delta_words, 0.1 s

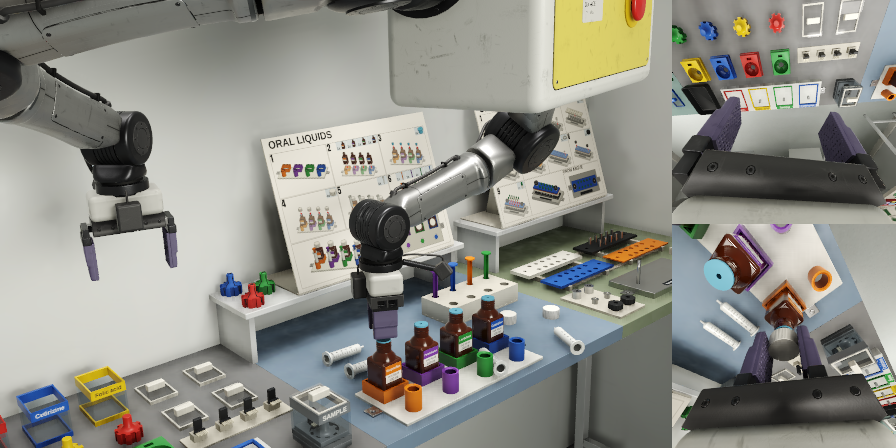R 50 507 1135, 0 100 0, 13 0 -99, 32. L -299 327 985, 0 100 0, 93 0 37, 94. Base. Camera 1486, -1 28 96, 100 5 0

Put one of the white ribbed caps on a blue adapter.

R down 6 tipaway 0 close 31 L right 0
